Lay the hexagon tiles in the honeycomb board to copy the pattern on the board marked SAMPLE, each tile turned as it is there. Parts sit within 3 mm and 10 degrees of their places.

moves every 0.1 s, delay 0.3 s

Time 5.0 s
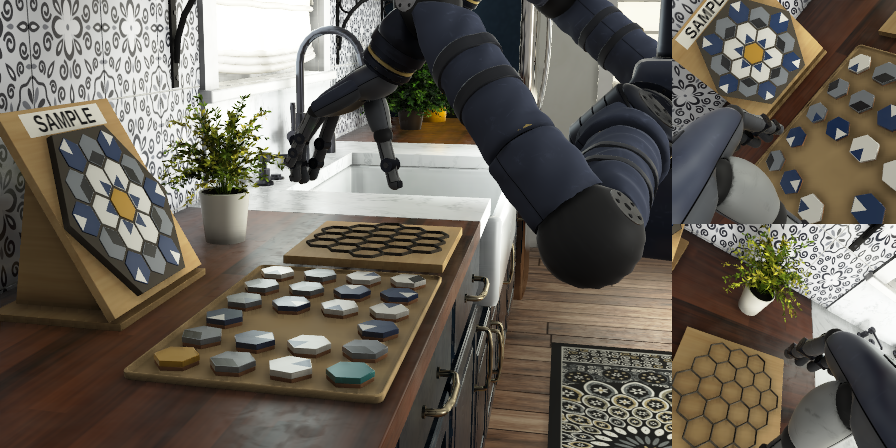C512 R537520615500600500415500553096t515488623i521606624m504606625r487607622l472604602e603484668 L506543513500600500585500447096t515512623i521394624m504394625r487393622l472396602e560547450

hold
B500500506
B501500520
L500500499 B503500538
B504500553
R499500497 L500501498 B504500561
L501500498 B504500561
B503500553
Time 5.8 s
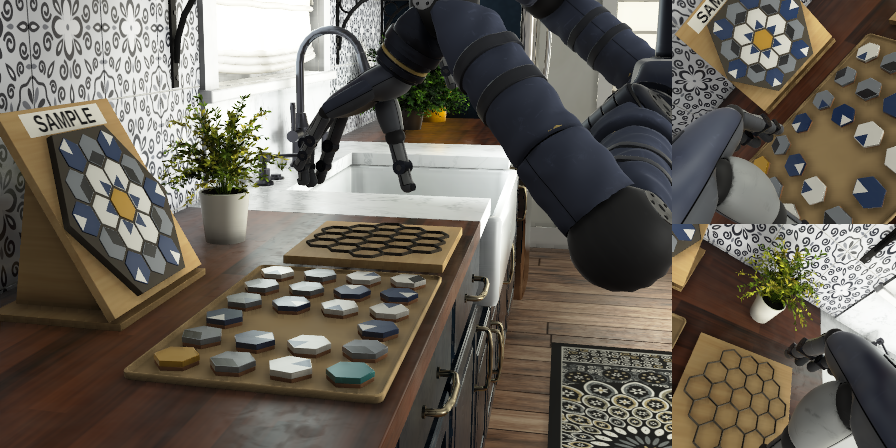C512 R533520608500600500411500546096t515488623i521606624m504606625r487607622l472604602e597484667 L510543504500600500589500454096t515512623i521394624m504394625r487393622l472396602e566547446

L501499501 B502500539
B501500520
R500500503 L499500503
hold
hold
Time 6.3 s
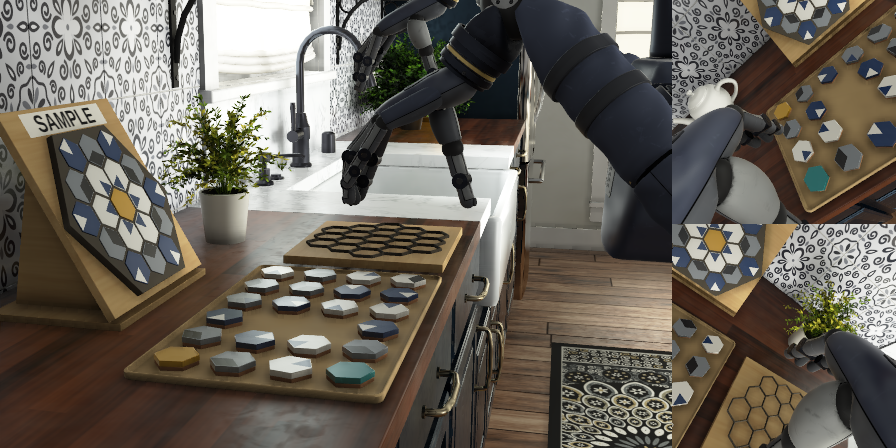C512 R525520587500600500404500528096t515488623i521606624m504606625r487607622l472604602e575484657 L523543481500600500596500471096t515512623i521394624m504394625r487393622l472396602e590547436

hold
hold
R500499500 L500499500
R500495501e500495500 L500495501e500495500
R500488501e500488500 L500488501e500488500
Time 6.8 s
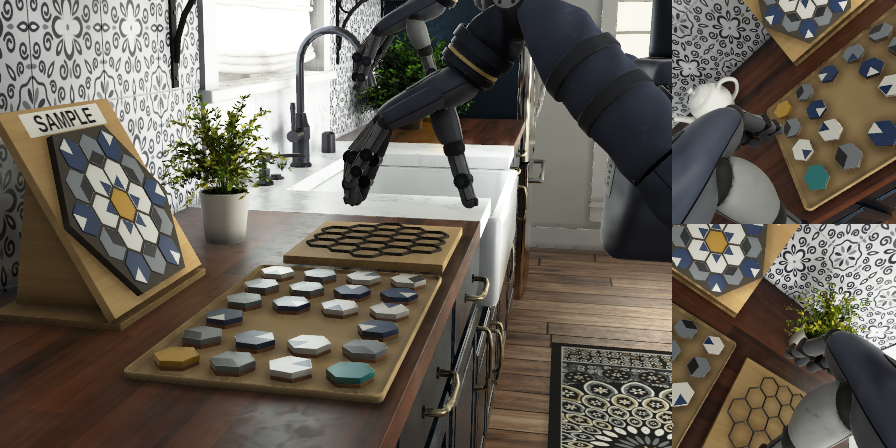C512 R525520588500600500404500528096t515488623i521606624m504606625r487607622l472604602e575484657 L522543482500600500596500472096t515512623i521394624m504394625r487393622l472396602e591547435

R501481500e500481500 L501481500e500482500
R501475500e500478499 L501475499e498477500
R500474500e501477499 L500474500e498476500
R500476500e501478499 L500476500e498477500
R500480500e500480500 L500480500e500480500
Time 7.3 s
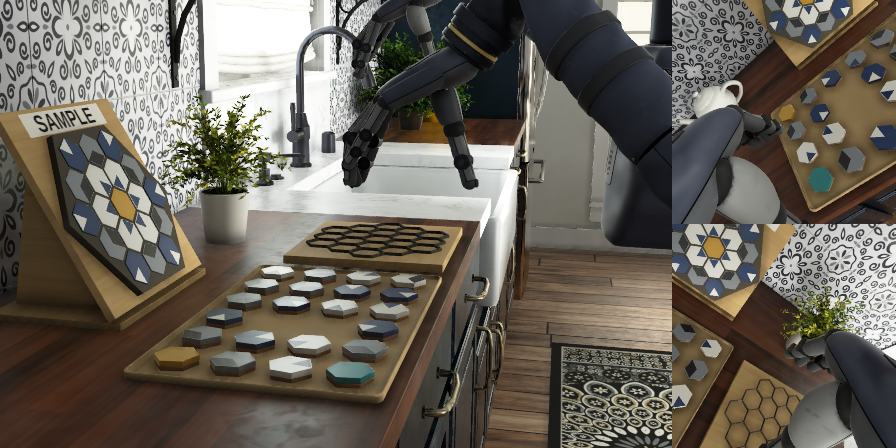C512 R525514588500600500404500528096t515488623i521606624m504606625r487607622l472604602e575479657 L522537482500600500596500472096t515512623i521394624m504394625r487393622l472396602e590542435

R500480500e500480500 L500480500e500480500
R500480500e500480500 L500480500e500480500
R500481500e500480500 L500481500e500481500
R500481500e500480500 L500480501e500481500
R500481500e500480500 L501480501e500480500
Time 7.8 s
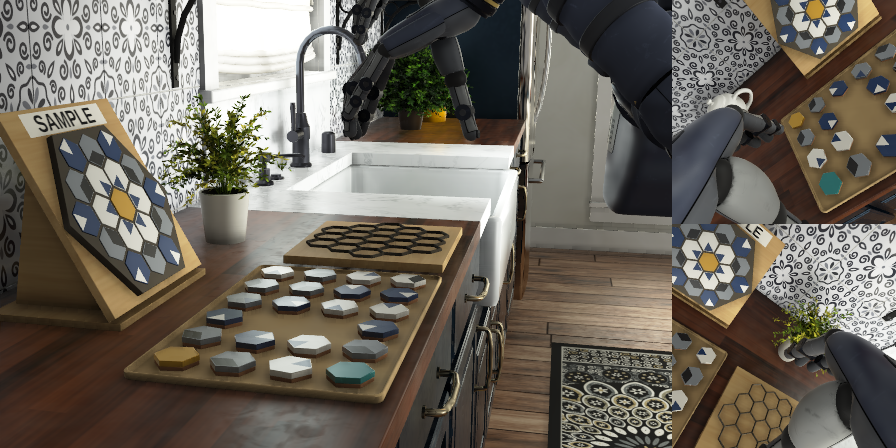C512 R525502588500600500404500528096t515488623i521606624m504606625r487607622l472604602e575467657 L522524482500600500596500472096t515512623i521394624m504394625r487393622l472396602e590530435

R500481501e499481501 L501481500e501481500
R501485501e498482502 L500486500e504483500
R501492500e499488501 L500492500e504489500
hold
L500500500
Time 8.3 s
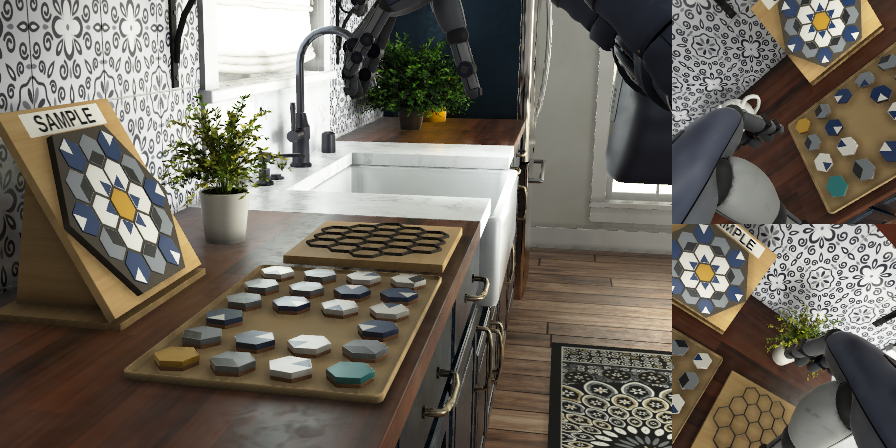C512 R525491588500600500404500528096t515488623i521606624m504606625r487607622l472604602e575457657 L522514482500600500596500472096t515512623i521394624m504394625r487393622l472396602e590520435

hold
hold
hold
hold
Li501500500r500513502l500503502
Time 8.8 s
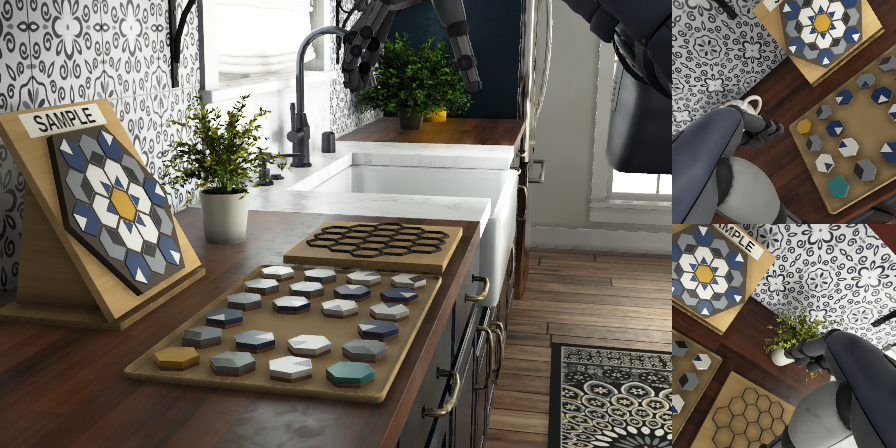C512 R525490588500600500404500528096t515488623i521606624m504606625r487607622l472604602e575454657 L522513482500600500596500472096t515512623i521394624m504394625r487393622l472396602e591517435

Li502500500m501500500r501546492l502524507
Li502500500m502500500r502560468l506556494
Lr502547450l507559464
Lr502518457l504535454
Lr501503478l501507469
Ll500499487
Lr500500498
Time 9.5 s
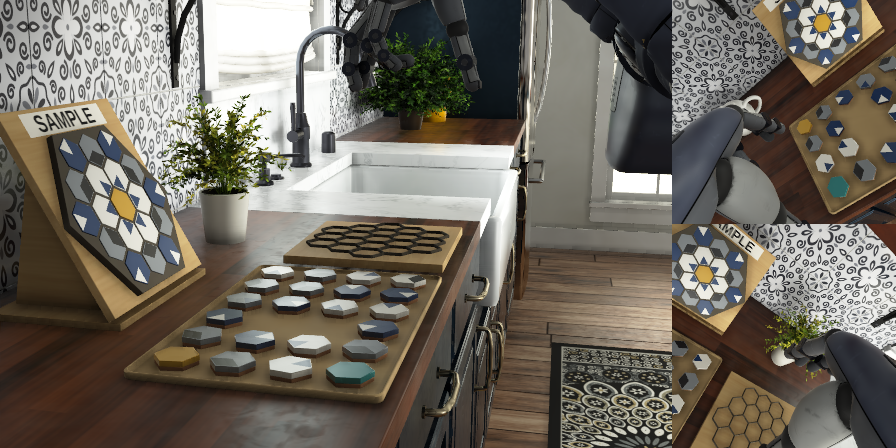C512 R525490588500600500404500528096t515488623i521606624m504606625r487607622l472604602e575454657 L522513482500600500596500472096t515512623i523395624m506394625r489457590l478454594e591517435

Lr500500498
L499500501
L498501501501500500500
L497502502
L496503502501499499500e495503501
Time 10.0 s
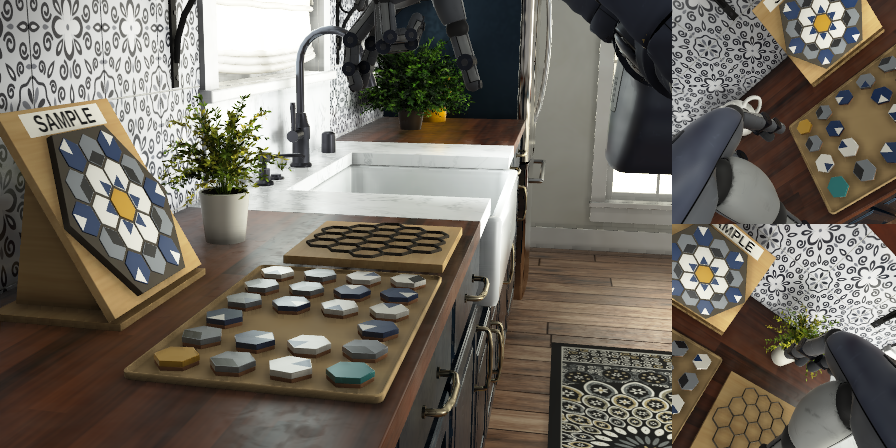C512 R525490588500600500404500528096t515488623i521606624m504606625r487607622l472604602e575454657 L522513482500600500596500472096t515512623i523394624m506394625r490460566l479461560e591517435

L495503503502499499500e495503501
L494504504503499499500e496503501
L493505505503498499500e496502501
L492506505503498499500e493504502
L491506505503498499500e493504502
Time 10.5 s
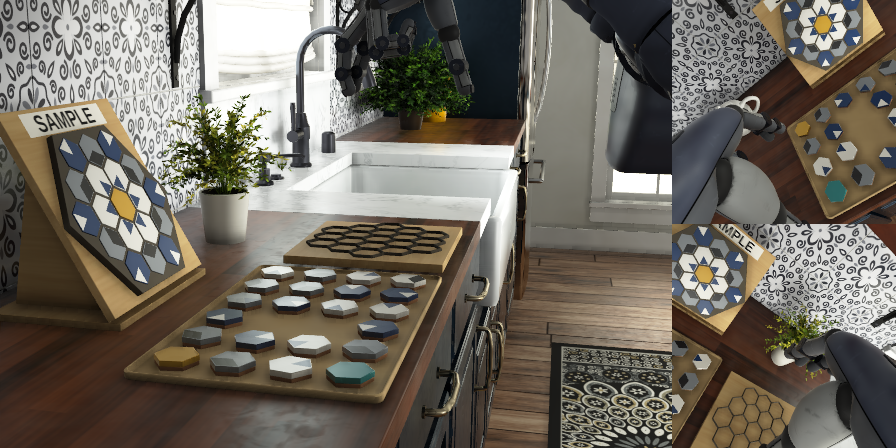C512 R525490588500600500404500528096t515488623i521606624m504606625r487607622l472604602e575454657 L520514483501600503596500472096t515512623i523394624m506394625r490460566l479461560e589518436

L489507506503498499500e493503502
L488508508503498499500e492504502
L488509509503498499500e490505503
L488509509503498499500e489504504
L487509509503498499500e489503504
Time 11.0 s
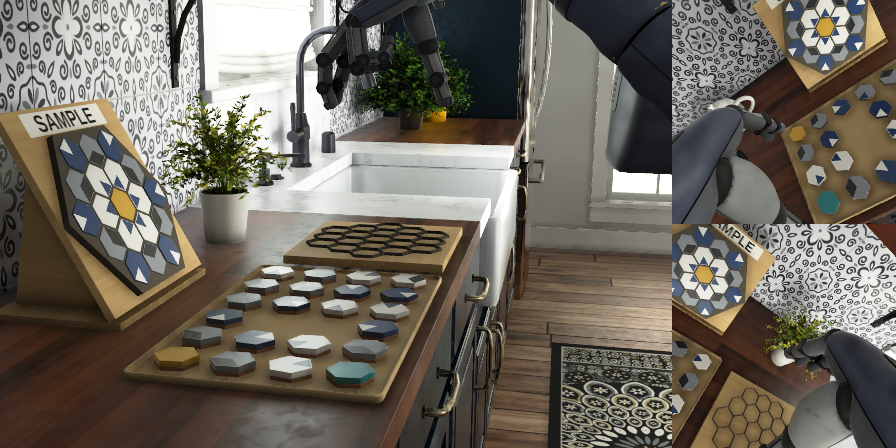C512 R525490588500600500404500528096t515488623i521606624m504606625r487607622l472604602e575454657 L515518486503600509597499476096t515512623i523394624m506394625r490460566l479461560e586519436

L486510510503498498500e491503502
L486510511503497498500e489502503
L486510512503497499500e489502504
L486511512502497499500e489502504
L485512512502497498500e489501503
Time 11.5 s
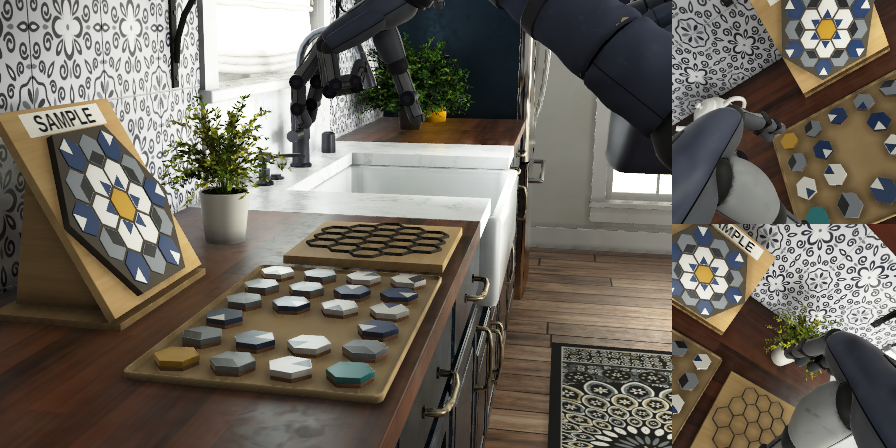C512 R525490588500600500404500528096t515488623i521606624m504606625r487607622l472604602e575454657 L508523492506599514598497480096t515512623i523394624m506394625r490460566l479461560e580521438

L485511512502497498500e487500504
L485511511501497499500e488500504
L485512511501496499500e489499504
L486513511500496499500e489498504
L486512510500496499500e490498503
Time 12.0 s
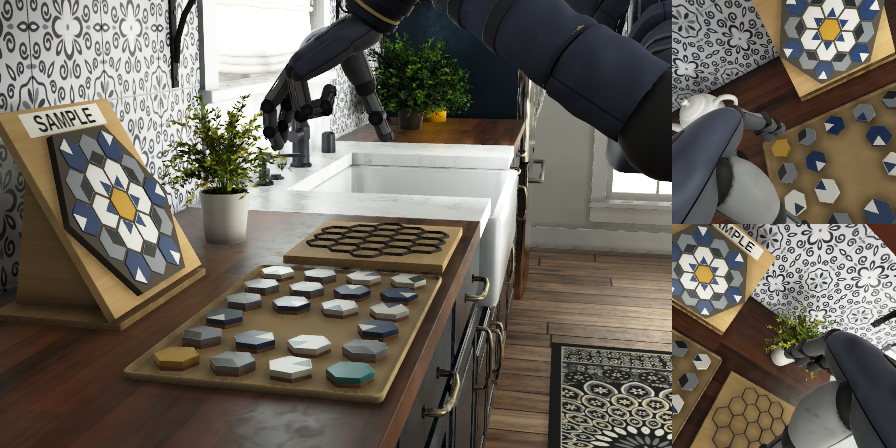C512 R525490588500600500404500528096t515488623i521606624m504606625r487607622l472604602e575454657 L499530499509598518599494485096t515512623i523394624m506394625r490460566l479461560e572521440

L486513508499496499500e490497503
L486513507499496500500e491497503
L487513506499495500500e490495504
L487513505498495500500e492493502
L488512503498495500500e493492502
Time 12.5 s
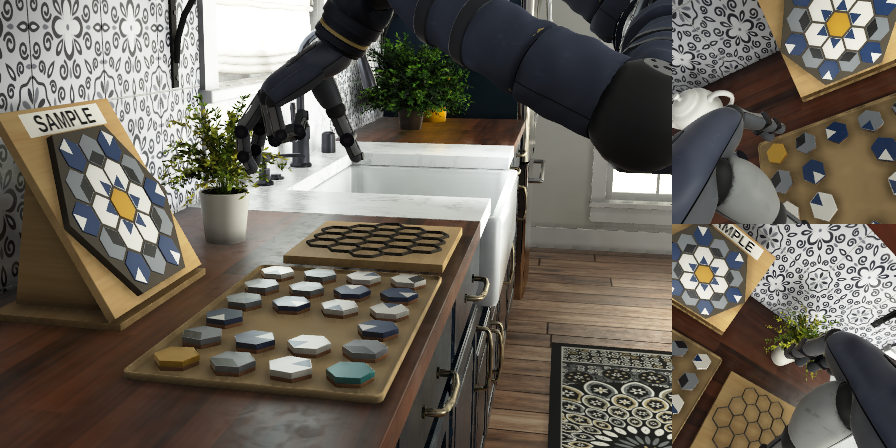C512 R525490588500600500404500528096t515488623i521606624m504606625r487607622l472604602e575454657 L492536503510598518599492492096t515512623i523394624m506394625r490460566l479461560e568519442

L488512501498495500500e493492502
L489513499498495500500e495491501
L489512498497495501500e495490501
L490512496497495501500e496491501
L490512494497495501500e497492500
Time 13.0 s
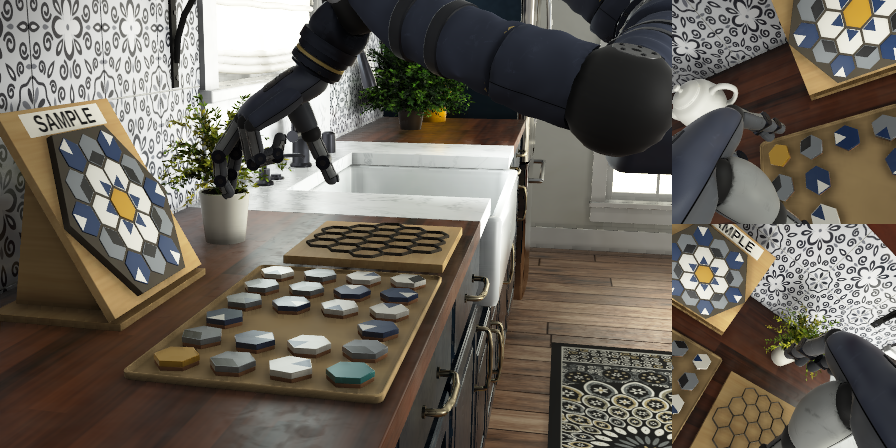C512 R525490588500600500404500528096t515488623i521606624m504606625r487607622l472604602e575454657 L485543505509598516600491502096t515512623i523394624m506394625r490460566l479461560e563516444

L492512493497495501500e498492500
L492510492497495502500e499494500
L492511491497495501500e498492500
L493511490497495501500e498492500
L494509489497496501500e499494500
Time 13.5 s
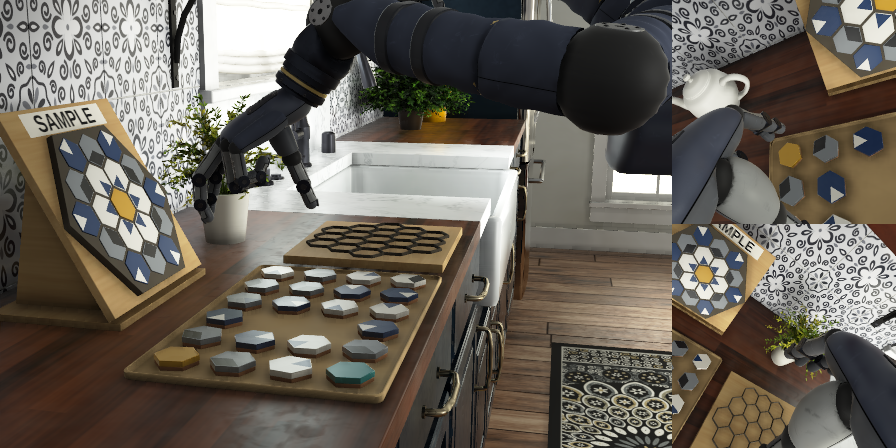C512 R525490588500600500404500528096t515488623i521606624m504606625r487607622l472604602e575454657 L480550501506599511599493511096t515512623i523394624m506394625r490460566l479461560e561511444

L495509489497496501500e500494499
L495508488497496501500e500494499
L496507489498496502500e501495499
L496507489498496502500e501496499
L497507489498496501500e500496499
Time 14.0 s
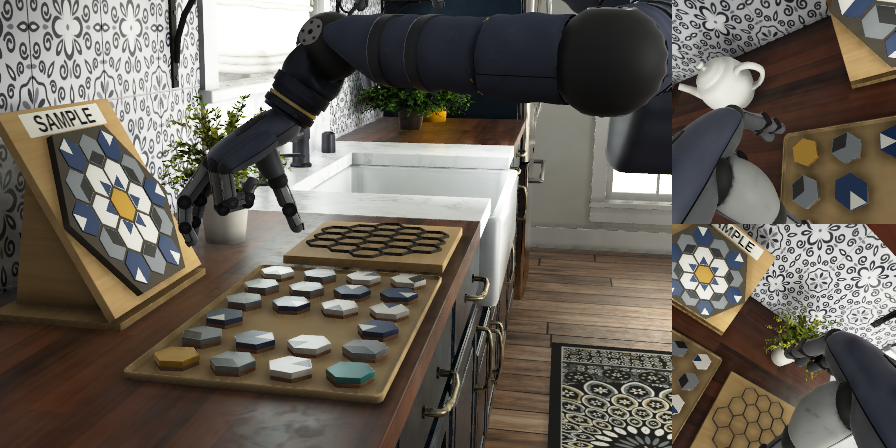C512 R525490588500600500404500528096t515488623i521606624m504606625r487607622l472604602e575454657 L476555495504600506598495520096t515512623i523394624m506394625r490460566l479461560e560508444

L497506490498497501500e500496499
L497505491498497501500e499497500
L498504492e500497499
L499504494499498500500e500499500
L499503494499498501500e501499499
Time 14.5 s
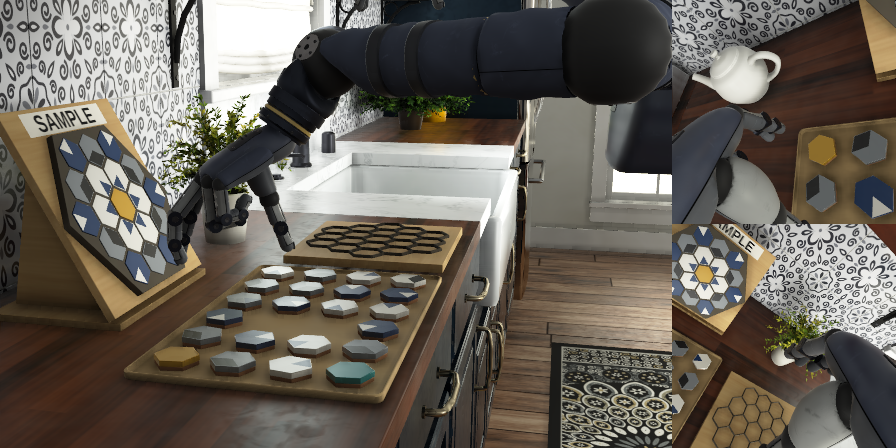C512 R525490588500600500404500528096t515488623i521606624m504606625r487607622l472604602e575454657 L474559489501600502596499527096t515512623i523394624m506394625r490460566l479461560e561505444

L500503495e501499499
L500501496499499500500e499499500
L500501498499499500500e498499500
hold
hold
